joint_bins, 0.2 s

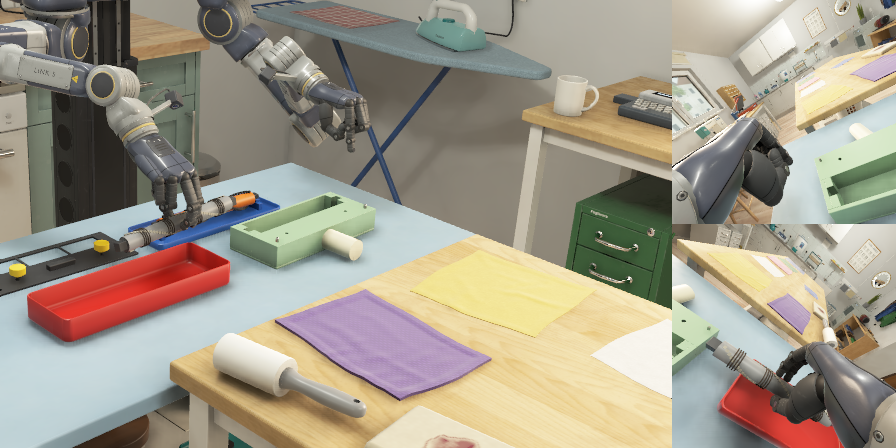R joints 62 96 -93 87 78 -46 28, 608 -306 112, 12 4 -99, 99 8 13, 27, tips 15 24 124, 24 66 126, 7 66 125, -10 43 56, -22 41 51. L joints 32 47 -61 115 -1 -86 52, 563 131 141, 48 -4 -87, -86 -18 -47, 0, tips 21 -44 80, 18 -48 125, 6 -43 74, -10 -40 66, -23 -38 60. Torso joints 527. Base. Camera 1862 -1255 768, -64 67 -38, 70 71 7

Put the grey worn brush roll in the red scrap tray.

140 122 130 115 139 136 95 32 128 128 128 128 128 128 128 128 128 128 128 128 128 128 128 128 129 129 128 129 127 128 0 128 128 128 128 128 128 128 128 128 128 128 128 128 128 128 127 128 128 128
